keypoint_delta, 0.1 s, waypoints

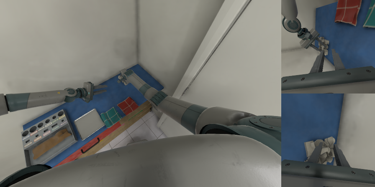R -183 775 667, -37 75 54, -42 -66 63, 43. L -289 670 463, 54 59 60, -26 80 -55, 30. Base. Head -12 58. Camera 1607, 0 85 53, 100 0 0

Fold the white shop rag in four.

R496509504500498503503504497 L500500500500500501500501501 B500500500 E499499
